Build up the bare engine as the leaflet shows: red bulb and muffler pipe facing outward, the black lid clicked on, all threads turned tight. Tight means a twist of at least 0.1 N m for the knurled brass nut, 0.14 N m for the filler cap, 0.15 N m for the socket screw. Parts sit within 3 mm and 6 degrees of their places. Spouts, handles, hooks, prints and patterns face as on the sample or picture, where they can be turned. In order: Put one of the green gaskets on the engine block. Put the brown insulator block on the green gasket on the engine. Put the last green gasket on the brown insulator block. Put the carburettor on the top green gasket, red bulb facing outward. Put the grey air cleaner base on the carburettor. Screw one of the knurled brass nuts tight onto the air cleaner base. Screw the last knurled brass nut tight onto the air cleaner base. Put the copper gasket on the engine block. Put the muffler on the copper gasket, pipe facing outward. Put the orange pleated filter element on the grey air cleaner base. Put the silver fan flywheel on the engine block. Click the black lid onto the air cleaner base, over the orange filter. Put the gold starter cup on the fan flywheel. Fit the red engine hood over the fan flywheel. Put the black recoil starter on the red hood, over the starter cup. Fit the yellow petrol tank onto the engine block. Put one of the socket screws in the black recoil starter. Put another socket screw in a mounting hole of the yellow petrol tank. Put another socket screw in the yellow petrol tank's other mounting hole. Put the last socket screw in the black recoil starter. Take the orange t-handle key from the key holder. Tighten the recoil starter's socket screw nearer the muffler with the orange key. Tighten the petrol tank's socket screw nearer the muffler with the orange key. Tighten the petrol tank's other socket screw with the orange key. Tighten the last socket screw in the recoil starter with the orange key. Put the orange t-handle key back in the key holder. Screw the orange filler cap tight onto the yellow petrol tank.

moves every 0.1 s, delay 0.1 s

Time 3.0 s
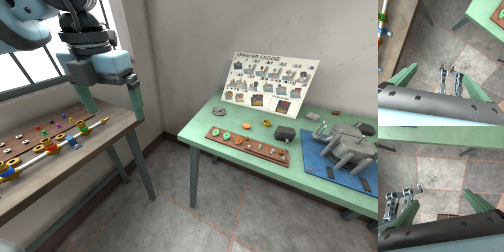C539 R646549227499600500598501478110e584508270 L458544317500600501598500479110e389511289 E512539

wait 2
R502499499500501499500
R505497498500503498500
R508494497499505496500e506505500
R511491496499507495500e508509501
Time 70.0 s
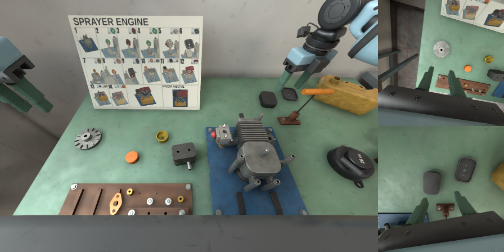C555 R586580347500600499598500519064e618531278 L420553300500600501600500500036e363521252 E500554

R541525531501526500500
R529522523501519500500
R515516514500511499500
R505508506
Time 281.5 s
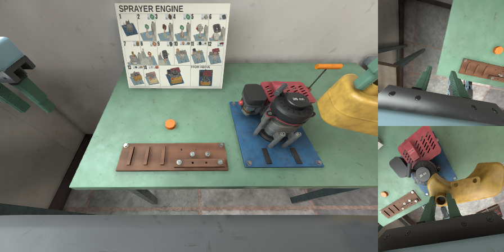C555 R573538297501600499597499475026e633512253 L420553300500600501600501500044e363522253 E500554

R457505494500483500500
R463521489500487500500
R472536489500490500500e494504511
R483546491500494500500e498510508
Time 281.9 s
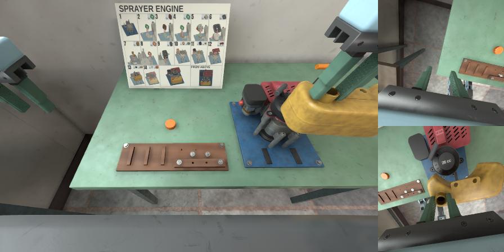C555 R556543294501600500600499497026e625508263 L420553300500600501600500500044e363522253 E500554

R490550494500497500500e500516508
R495551497e503519506
R499549499
R501537500500500499500
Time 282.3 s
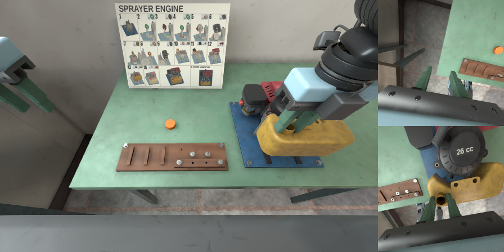C555 R552565291501600499600499502026e625514267 L420553300500600501600500500044e363522253 E500554

R501522500
R500510500
hold
hold
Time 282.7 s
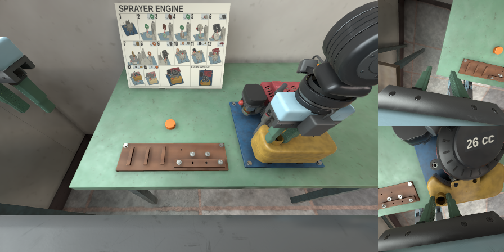C555 R552574291501600499600499503026e625519268 L420553300500600501600500500044e363522253 E500554

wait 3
R500501502
R500503503
R500505504
R500504503501499500500
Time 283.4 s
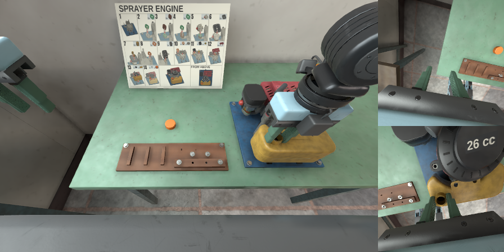C555 R552574292501600499600499502026e625519268 L420553300500600501600500500044e363522253 E500554

R500503501
R500503500
R500503500
R500502500
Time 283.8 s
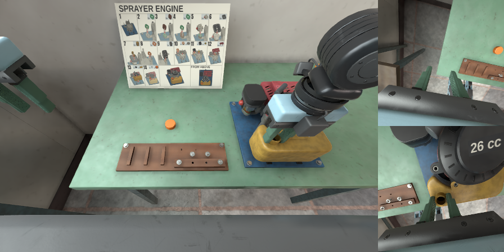C555 R552576293501600500600499503026e625520268 L420553300500600501600500500044e363522253 E500554

R500501500
hold
hold
R500501500500500500510
R500501500500500500507
